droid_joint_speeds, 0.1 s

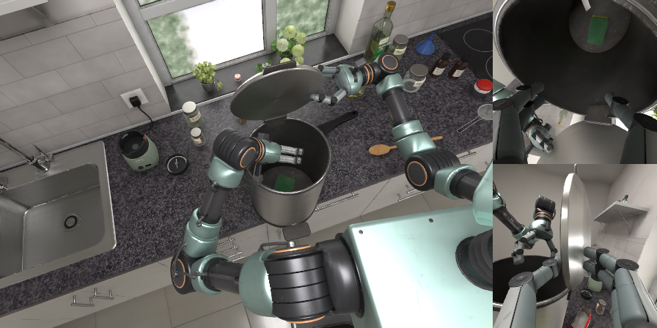R joints 41 -11 63 92 -97 0, 555 84 443, -25 96 15, 94 20 27, 25, tips 0 -22 146, 12 20 147, -12 19 147. L joints 13 43 139 71 -98 -71, 423 197 366, 33 -48 -81, 52 81 -27, 92, tips 0 55 145, 12 -54 147, -12 -54 147. Torso joints 934. Camera 32 281 1088, 46 2 -89, -14 -99 -9

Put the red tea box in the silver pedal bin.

[-0.01, -0.01, 0.02, -0.01, 0.00, 0.01, 0.92, 0.000, 0.000, 0.000, 0.000, 0.000, 0.000, 0.000, 0.000, 0.000, 0.39, 0.68, -0.38, 0.70, 0.09, 0.38, 0.25, 0.000, 0.000, 0.000, 0.000, 0.000, 0.000, 0.000, 0.000, 0.000, 0.000]
